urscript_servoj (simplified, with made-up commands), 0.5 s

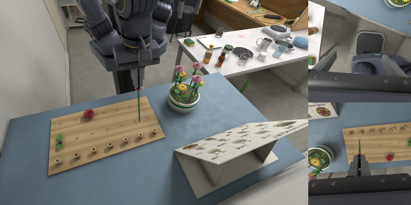R joints 3 36 9 56 -26 91 20, 570 -282 319, 0 0 -100, -26 -96 0, 5. L joints -32 -8 -6 110 -19 87 28, 296 193 351, 0 0 -100, 0 -100 0, 110. Torso joints 575. Camera 863 -456 632, -49 41 -76, 59 81 6
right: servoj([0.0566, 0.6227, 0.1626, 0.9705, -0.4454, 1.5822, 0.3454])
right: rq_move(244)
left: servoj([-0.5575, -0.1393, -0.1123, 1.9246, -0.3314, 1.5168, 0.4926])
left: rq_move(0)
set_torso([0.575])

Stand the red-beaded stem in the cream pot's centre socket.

right: servoj([-0.1926, 0.6762, 0.1762, 0.8571, -0.4434, 1.7234, 0.5596])
right: rq_move(254)
